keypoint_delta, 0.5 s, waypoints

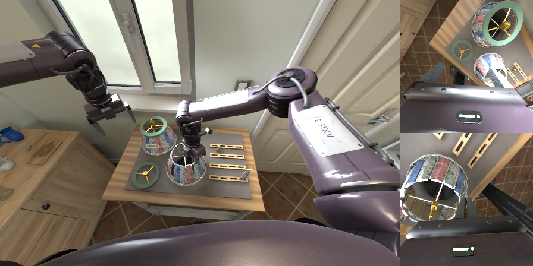R -20 589 297, 6 98 -20, 64 -19 -74, 4. L -331 410 365, 0 100 0, 81 0 58, 110. Base. Camera 809, 0 78 62, 100 0 0

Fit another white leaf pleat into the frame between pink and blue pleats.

R500506501505499496499500503 L500500500
